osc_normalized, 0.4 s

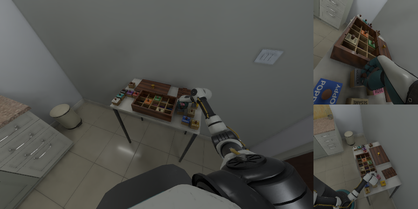R 515 -410 61, 4 3 -100, 82 56 5, 9, tips 15 34 124, 24 59 126, 6 57 125, -10 40 61, -21 40 55. Base. Camera 66 -33 699, 63 -23 -74, -35 -94 0

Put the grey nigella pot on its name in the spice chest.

[0.006, 0.007, 0.340, 0.000, 0.000, 0.000, 1.00, 0.000, 0.000, 0.000, 0.000, 0.000, 0.000, 0.000, 0.000, 0.000, 0.001, 0.005, -0.026, -0.005, 0.004, -0.017, 0.000, 0.000, 0.000]
